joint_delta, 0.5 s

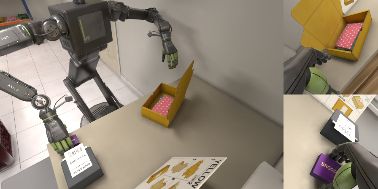R joints 7 91 -49 114 12 -32 94, 380 -451 817, 9 2 -100, 96 -28 8, 69, tips 15 5 124, 21 89 125, 4 89 126, -12 90 122, -28 91 108. L joints 55 69 -60 116 69 -51 14, 473 240 955, 8 -5 -100, -83 54 -9, 95, tips 15 8 124, 21 -102 125, 4 -102 125, -13 -102 122, -27 -98 106. Torso joints 440. Base. Camera 872 -531 1460, -46 58 -67, 79 62 0

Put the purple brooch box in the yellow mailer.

R500500500500499500500491t500503500i500494500m500495499r500496500l500492501 L500499500502498499503501t500500499i500501500m500500500r500500500l499497498 B500500500
